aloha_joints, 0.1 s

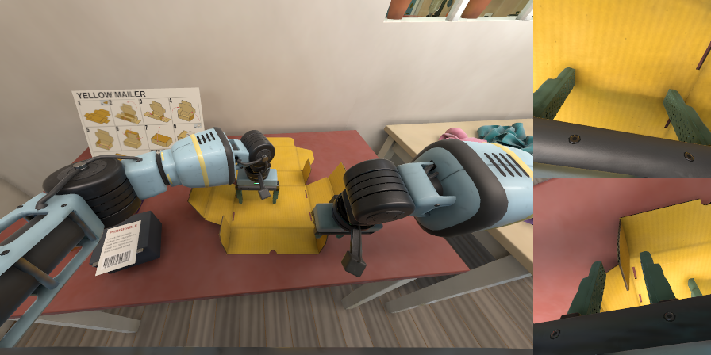R joints 121 43 -95 133 76 -86 91, 406 -147 99, 21 1 -98, -1 100 1, 40. L joints 109 10 -90 73 -100 87 -116, 563 31 19, 0 3 -100, -1 100 3, 100. Torso joints 370. Base. Head 0 46. Camera 208 1 493, 69 0 -72, 0 -100 0
[1.901, 0.183, -1.570, 1.275, -1.753, 1.512, -2.030, 0.91, 2.110, 0.743, -1.660, 2.323, 1.322, -1.502, 1.587, 0.36, 0.370, 0.000, 0.000, 0.000, 0.002, 0.803]

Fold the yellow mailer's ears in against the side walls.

[1.882, 0.167, -1.587, 1.246, -1.771, 1.496, -2.037, 0.91, 2.109, 0.743, -1.660, 2.316, 1.323, -1.499, 1.580, 0.36, 0.370, 0.000, 0.000, 0.000, -0.001, 0.803]
